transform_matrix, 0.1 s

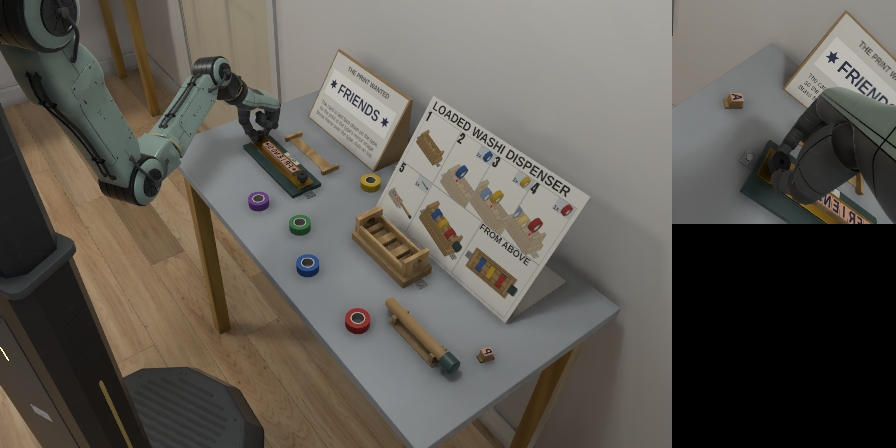R 646 16 47, 0 1 -100, 91 -42 0, 8, tips 15 37 148, 21 75 150, 8 53 77, -13 50 69. Base. Camera -469 -766 996, 65 32 -69, 45 -89 1
matrix: 0.419 0.908 0.000 0.646 0.908 -0.419 0.009 0.016 0.008 -0.004 -1.000 0.047; gripper: 0.008; thumb: 0.015 0.037 0.148; index: 0.021 0.075 0.150; middle: 0.008 0.053 0.077; ring: -0.013 0.050 0.069
base: 0.000 0.000 0.000

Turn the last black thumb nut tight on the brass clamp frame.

matrix: 0.593 0.805 -0.006 0.644 0.805 -0.593 0.003 0.015 -0.001 -0.006 -1.000 0.047; gripper: 0.000; thumb: 0.029 0.065 0.137; index: 0.026 0.047 0.139; middle: 0.008 0.054 0.076; ring: -0.013 0.050 0.068
